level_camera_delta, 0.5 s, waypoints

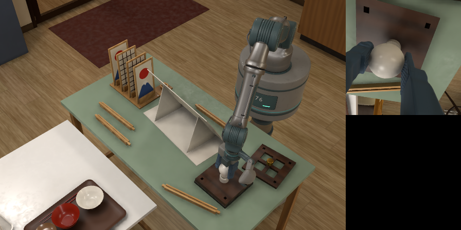R 224 1374 1001, 1 100 0, 64 0 -77, 53. Base. Camera 1467, 0 71 70, 100 1 0

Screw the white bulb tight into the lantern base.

R472500498501625501496 B500500500
